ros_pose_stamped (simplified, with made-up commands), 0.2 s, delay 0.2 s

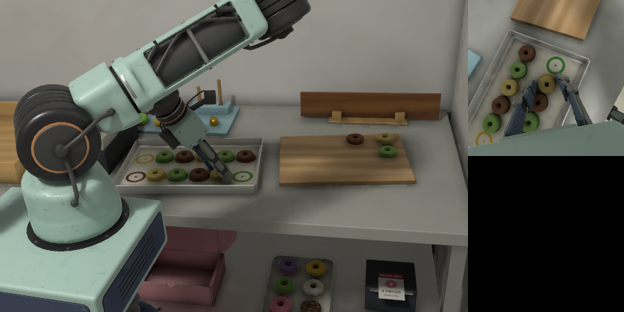R 473 -67 29, 36 -32 -88, -68 -73 -1, 53. Camera -559 -437 664, 83 27 -49, 26 -96 -8
pose: {position: {x: 0.4734, y: -0.0669, z: 0.0293}, orientation: {x: 0.902, y: -0.354, z: 0.232, w: 0.088}}
gripper: {position: 0.0525}

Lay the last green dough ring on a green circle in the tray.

pose: {position: {x: 0.4756, y: -0.0719, z: 0.0501}, orientation: {x: 0.902, y: -0.354, z: 0.232, w: 0.088}}
